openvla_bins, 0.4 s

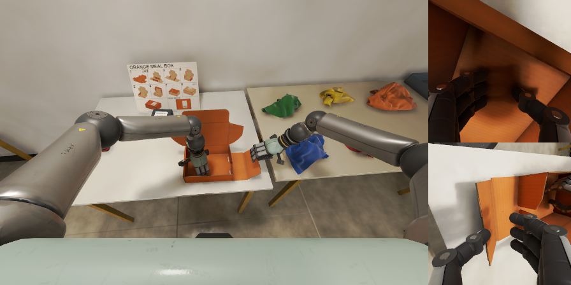R 212 74 794, -57 50 65, -82 -30 -49, 28, tips 0 -23 144, 23 23 146, 0 23 146, -23 23 146. L -74 131 837, 0 59 81, -42 -73 53, 35, tips 0 26 144, 23 -26 146, 0 -26 146, -23 -26 146. Base. Head 0 54. Camera 776, 0 -58 -81

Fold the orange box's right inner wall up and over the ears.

124 126 125 128 128 128 44 128 127 129 128 128 128 128 128 128 128 128 128 128 128 128 128 128 128 40 128 128 128 128 128 128 128 128 128 128 128 128 128 128 128 128 128
